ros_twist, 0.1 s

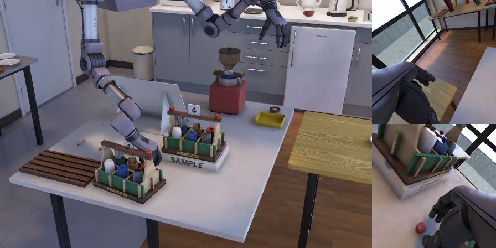R 401 -266 44, 0 0 -100, 74 67 0, 33, tips 15 23 125, 23 71 125, 5 71 125, -11 40 66, -27 38 59. L 573 328 478, -9 -16 -98, -98 16 7, 96, tips 15 12 123, 26 -105 124, 5 -106 125, -16 -106 122, -40 -102 103. Base. Camera 1552 -1240 966, -62 65 -44, 72 69 -1

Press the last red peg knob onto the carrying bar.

right_twist: {linear: {x: -0.008, y: 0.005, z: -0.085}, angular: {x: 0.00, y: 0.00, z: 0.00}}
right_gripper: {position: 0.033}
right_thumb: {thumb_x: 0.000, thumb_y: 0.000, thumb_z: 0.000}
right_index: {index_x: 0.000, index_y: 0.000, index_z: 0.000}
right_middle: {middle_x: 0.000, middle_y: 0.000, middle_z: 0.000}
right_ring: {ring_x: 0.000, ring_y: 0.000, ring_z: 0.000}
right_little: {little_x: 0.000, little_y: 0.000, little_z: 0.000}
left_twist: {linear: {x: 0.000, y: 0.000, z: 0.000}, angular: {x: 0.00, y: 0.00, z: 0.00}}
left_gripper: {position: 0.096}
left_thumb: {thumb_x: 0.000, thumb_y: 0.000, thumb_z: 0.000}
left_index: {index_x: 0.000, index_y: 0.000, index_z: 0.000}
left_middle: {middle_x: 0.000, middle_y: 0.000, middle_z: 0.000}
left_ring: {ring_x: 0.000, ring_y: 0.000, ring_z: 0.000}
left_little: {little_x: 0.000, little_y: 0.000, little_z: 0.000}
cmd_vel: {linear: {x: 0.000, y: 0.000}, angular: {z: 0.00}}
